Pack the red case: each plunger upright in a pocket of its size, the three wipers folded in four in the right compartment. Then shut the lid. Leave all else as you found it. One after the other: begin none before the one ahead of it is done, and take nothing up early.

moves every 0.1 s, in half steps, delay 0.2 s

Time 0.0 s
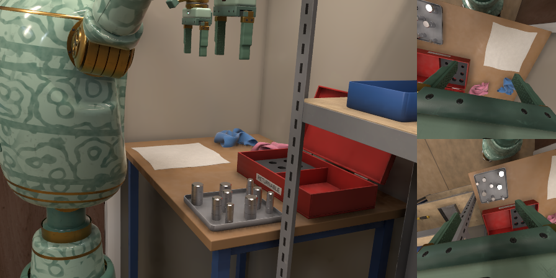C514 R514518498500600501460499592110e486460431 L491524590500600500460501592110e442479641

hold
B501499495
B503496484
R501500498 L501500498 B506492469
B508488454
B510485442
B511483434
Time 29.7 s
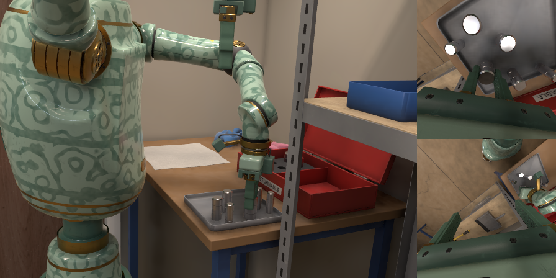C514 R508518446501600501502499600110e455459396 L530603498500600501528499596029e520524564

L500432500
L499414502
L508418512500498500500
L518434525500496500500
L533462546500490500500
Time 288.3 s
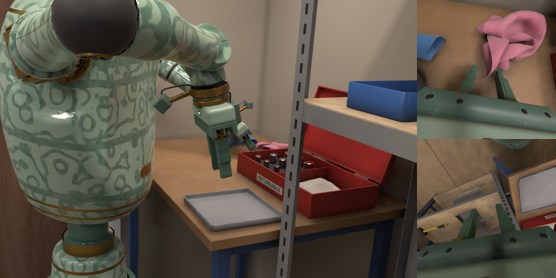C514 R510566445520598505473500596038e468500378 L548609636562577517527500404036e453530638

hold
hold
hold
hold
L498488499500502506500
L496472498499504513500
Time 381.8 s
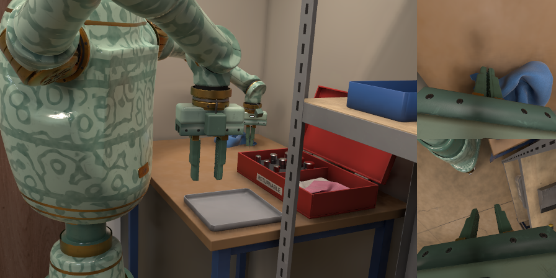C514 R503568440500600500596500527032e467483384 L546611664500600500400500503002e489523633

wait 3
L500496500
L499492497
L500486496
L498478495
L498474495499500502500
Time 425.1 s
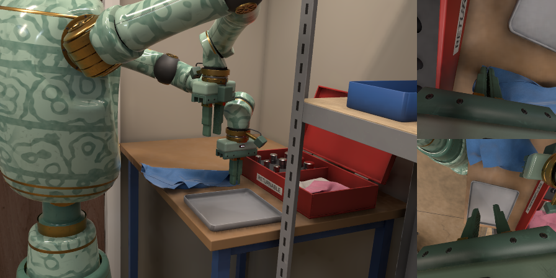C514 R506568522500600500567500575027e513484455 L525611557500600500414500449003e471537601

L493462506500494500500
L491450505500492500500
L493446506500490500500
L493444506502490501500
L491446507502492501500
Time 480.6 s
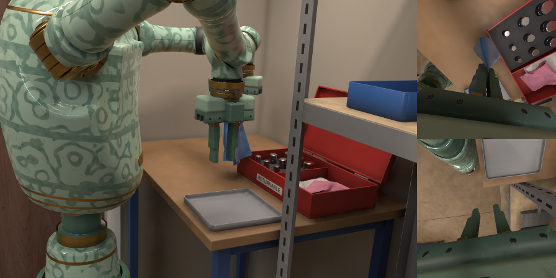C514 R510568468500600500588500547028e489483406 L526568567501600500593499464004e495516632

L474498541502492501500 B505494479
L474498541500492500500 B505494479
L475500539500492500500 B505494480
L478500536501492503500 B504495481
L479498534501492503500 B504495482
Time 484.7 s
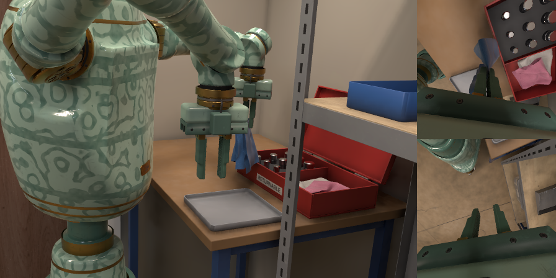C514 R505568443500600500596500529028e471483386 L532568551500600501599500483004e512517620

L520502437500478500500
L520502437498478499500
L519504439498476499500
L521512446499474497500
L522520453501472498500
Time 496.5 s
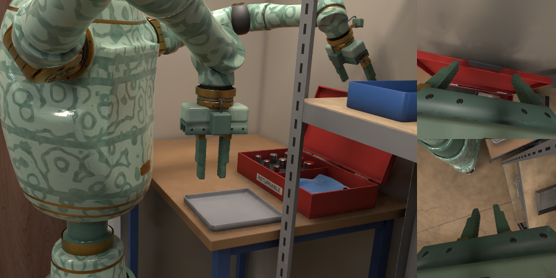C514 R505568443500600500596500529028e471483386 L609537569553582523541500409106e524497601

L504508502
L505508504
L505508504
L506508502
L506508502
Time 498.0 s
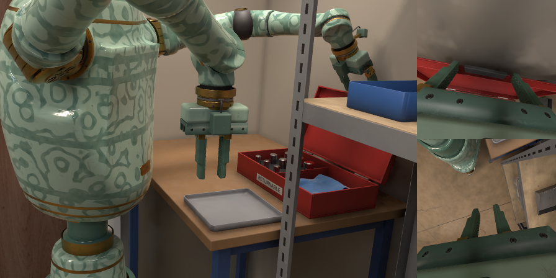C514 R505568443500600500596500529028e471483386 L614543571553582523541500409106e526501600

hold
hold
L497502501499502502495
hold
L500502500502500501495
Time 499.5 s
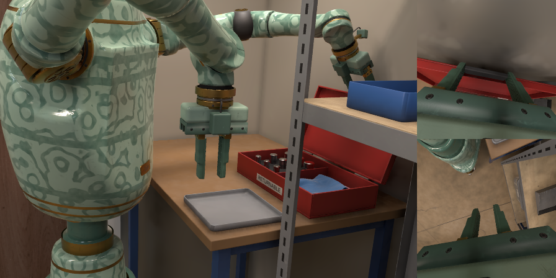C514 R505568443500600500596500529028e471483386 L614544572552582524541500409080e526501599

hold
L500502496500502500495
hold
hold
L494498493
L485496489499502502500
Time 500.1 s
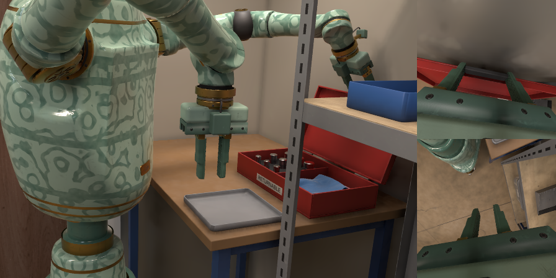C514 R505568443500600500596500529028e471483386 L614544572553582524542500409080e526501600

L476494485
L467492482498502504500
L461492479
L460492477500502504500
L458494476500502506500
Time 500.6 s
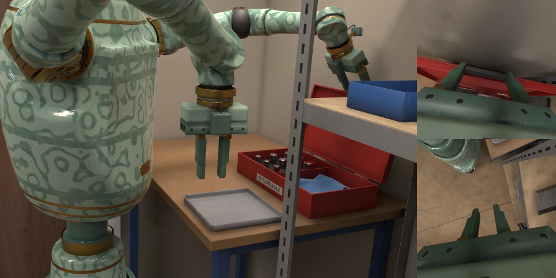C514 R505568443500600500596500529028e471483386 L609542570552582524542499409080e525500602

L456496475
L456500477
L456502477498502504500
L457504478498502506500
L457506478
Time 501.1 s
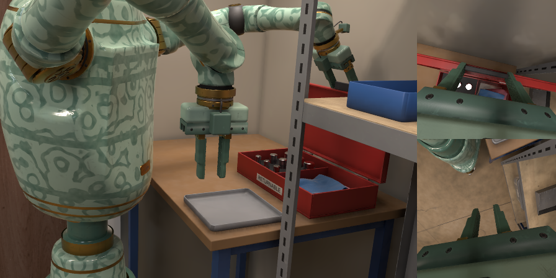C514 R505568443500600500596500529028e471483386 L597540565551583523542500409080e522498605

L457508478500502504500
L459510478500502506500
L461512479
L467512482e498492499
L474510485498504504500
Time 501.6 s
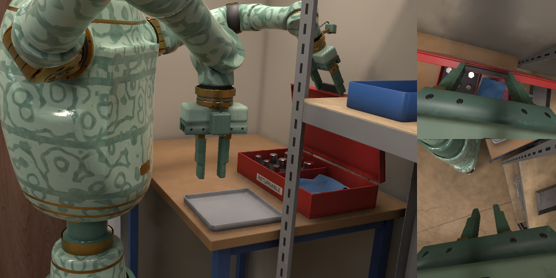C514 R505568443500600500596500529028e471483386 L586542559548585522542500409080e520497607

L481508488
L491506492
hold
hold
hold
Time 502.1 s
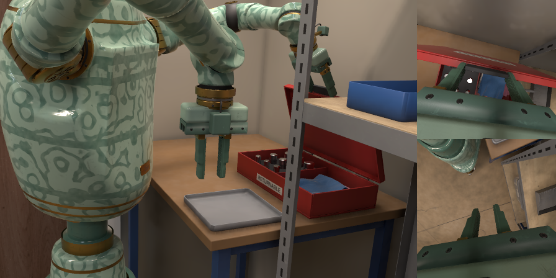C514 R505568443500600500596500529028e471483386 L581543557548585521542499409080e520496608

L496506494501502503500
L487508490
L478512486
L472516484
L467520482500502504500
L465522481498502506500
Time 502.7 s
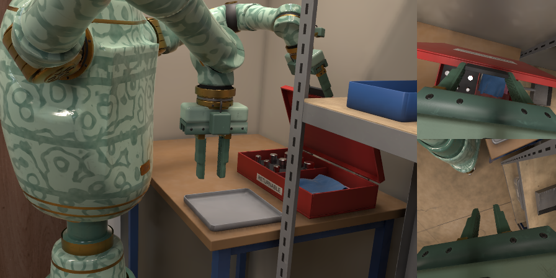C514 R505568443500600500596500529028e471483386 L577545555547585522542499409080e520496608

L465526481
L467528482500502504500
L467530482500502504500
L468530482500502504500
L470532483500502504500
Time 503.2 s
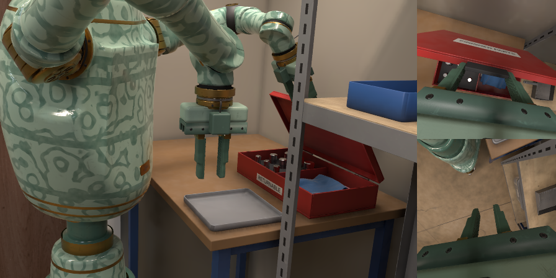C514 R504568443500600500596500529028e471483386 L567550551545587521542499409080e520497608

L470534483500502504500
L472536484498502504500
L473536486
L477534488500502504500
L481532490
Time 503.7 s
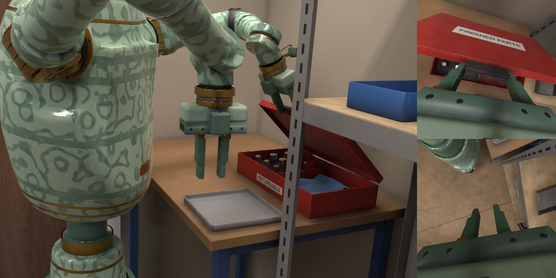C514 R504568443500600500596500529028e471483386 L558559547544588519543499409080e522501606

L486526492501502503500
L492520494
L497512497
hold
L503502499
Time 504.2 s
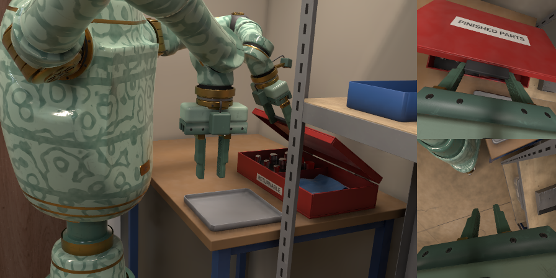C514 R504568443500600500596500529028e471483386 L554565545542589519542499409080e523504605

hold
L503502499
L499508497
L495514496501502503500
L492522494
L488530493501500503500
L486538492501500503500
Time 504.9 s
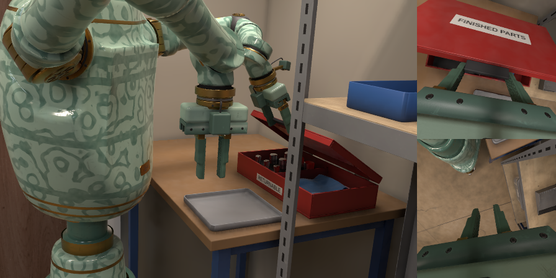C514 R505568443500600500596500529028e471483386 L553567544542589519542499409080e524505605

L484540491500500504500
L486544492
L486544492500502504500
L488544493
L492544494
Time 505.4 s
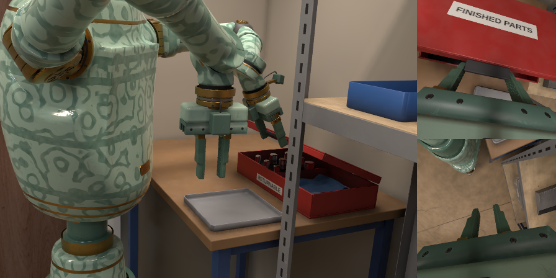C514 R505568443500600500596500529028e471483386 L548576542540590518542499409080e526510602

L493542497501500503500
L494538498
L496532498501500503500e505512489
L498528499
L500522500499500502500
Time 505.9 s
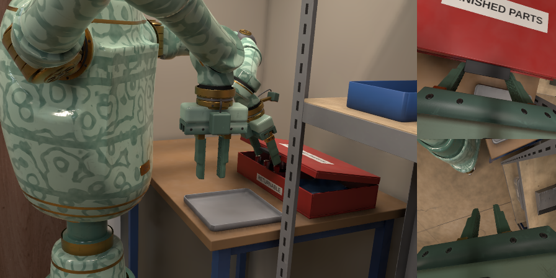C514 R505568443500600500596500528028e471483386 L545588541539591517542500409080e527517600

L502516501
L502506501
hold
hold
hold
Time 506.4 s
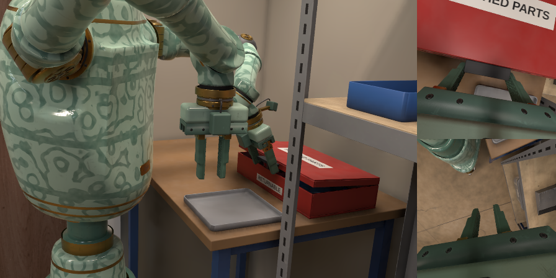C514 R505568443500600500596500528028e471483386 L544593540538591517542500409080e527520599

L504500502
L504504502
L502506501
L502508501
L502506501
L504504502
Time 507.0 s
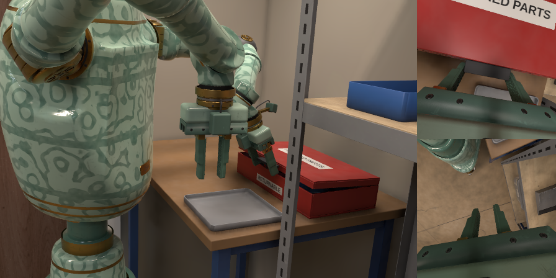C514 R505568443500600500596500529028e471482386 L544594540538591517542500409080e527520599

L504504502
L504504502499500502500
L504504502
L504502502
L504502502
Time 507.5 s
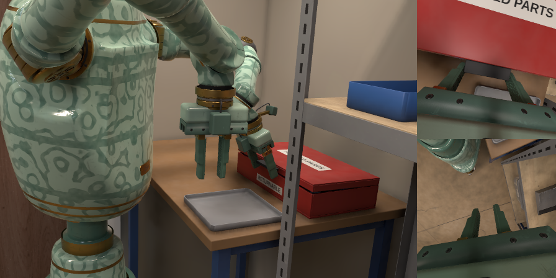C514 R505568443500600500596500529028e471483386 L544596540537592516541500409080e527522599

L504502502
L504502502
L504502502
L504504502
L504504502
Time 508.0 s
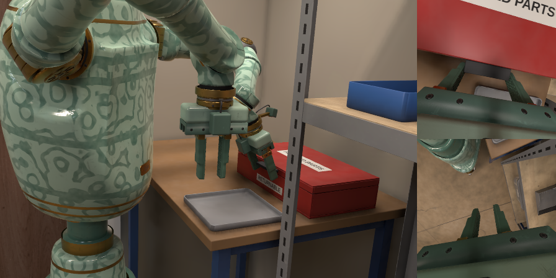C514 R505568443500600500596500529028e471482386 L544597540537592516542500409080e527522599

L500500500
L502500501
hold
hold
hold
hold
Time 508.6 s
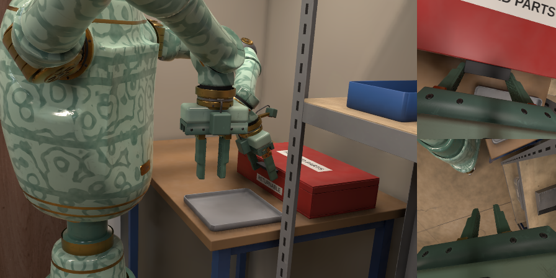C514 R505568443500600500596500529028e471483386 L544597540537591517542500409080e527523599

L502500501500500500530
L504500502
hold
hold
L498498499
L496490498
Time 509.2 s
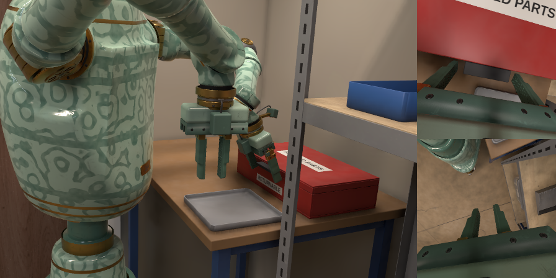C514 R505568443500600500596500529028e471483386 L544597540537592517542500409110e527523599

L493480497e505480493
L486466496499500502500e505466493
L482454497498500504500e501462503
L478450500496500509500
L480450502494500515500
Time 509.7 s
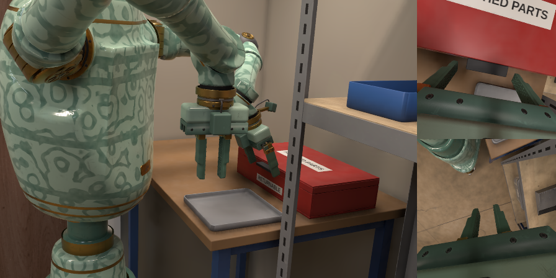C514 R505568443500600500596500529028e471483386 L542592540536592516541500409110e528519598

L481450505493500517500
L480450507492500518500
L480450507492500518500
L478450506494500519500
L483458504496500516500
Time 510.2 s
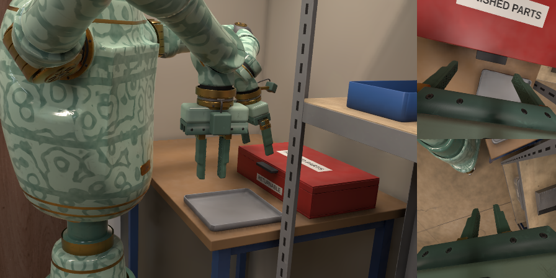C514 R505568443500600500596500529028e471483386 L537578541523597510541499409110e524512605

L488468503495500511500
L493482501
L496494500498500504500
hold
L500500500500500500500
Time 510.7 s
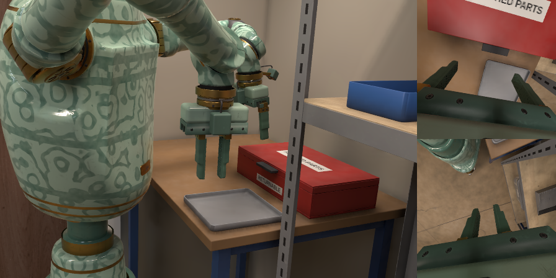C514 R505568443500600500596500529028e471483386 L533570541513599506541500409110e521508609

hold
hold
hold
hold
hold
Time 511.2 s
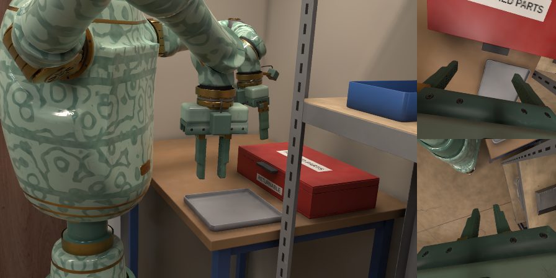C514 R505568443500600500596500529028e471483386 L533570541513599506541500409110e521508610

hold
hold
hold
hold
hold
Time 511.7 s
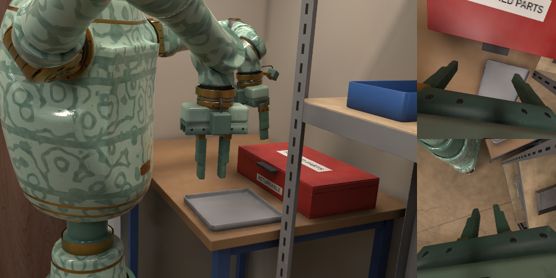C514 R505568443500600500596500529028e471483386 L533570541513599506541500409110e521508610

done
